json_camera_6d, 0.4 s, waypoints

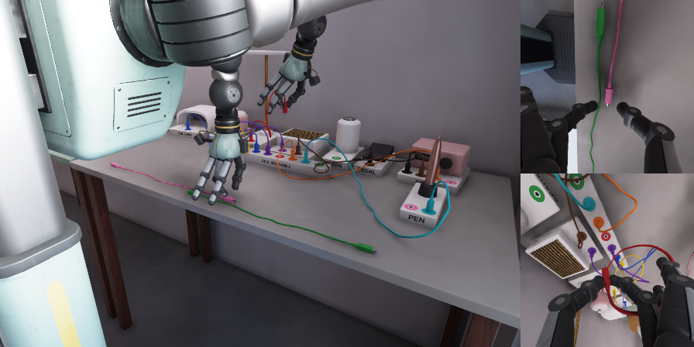R 77 -212 999, -24 75 62, -81 20 -55, 4, tips 0 -12 144, 23 78 145, 0 9 146, -23 78 145. L -77 35 839, 0 93 37, 52 -32 79, 27, tips 0 23 145, 23 -102 129, 0 -22 146, -23 -101 131. Base. Camera 1180, -1 -92 -39
{"right": {"position": [0.077, -0.212, 0.999], "rotation": [0.541, 0.632, -0.555, -0.807, 0.205, -0.554], "gripper": 0.004, "thumb": [0.000, -0.012, 0.144], "index": [0.023, 0.078, 0.145], "middle": [0.000, 0.009, 0.146], "ring": [-0.023, 0.078, 0.145]}, "left": {"position": [-0.077, 0.035, 0.839], "rotation": [-0.854, -0.191, 0.483, 0.520, -0.320, 0.792], "gripper": 0.027, "thumb": [0.000, 0.023, 0.145], "index": [0.023, -0.102, 0.129], "middle": [0.000, -0.022, 0.146], "ring": [-0.023, -0.101, 0.131]}, "base": [0.000, 0.000, 0.000]}

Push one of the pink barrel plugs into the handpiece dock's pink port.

{"right": {"position": [0.072, -0.151, 1.030], "rotation": [0.538, 0.638, -0.551, -0.784, 0.138, -0.605], "gripper": 0.000, "thumb": [0.000, 0.026, 0.116], "index": [0.023, 0.079, 0.144], "middle": [0.000, -0.043, 0.094], "ring": [-0.023, 0.078, 0.145]}, "left": {"position": [-0.077, 0.035, 0.839], "rotation": [-0.854, -0.191, 0.483, 0.520, -0.320, 0.792], "gripper": 0.027, "thumb": [0.000, 0.024, 0.145], "index": [0.023, -0.102, 0.130], "middle": [0.000, -0.022, 0.146], "ring": [-0.023, -0.103, 0.128]}, "base": [0.000, 0.000, 0.000]}
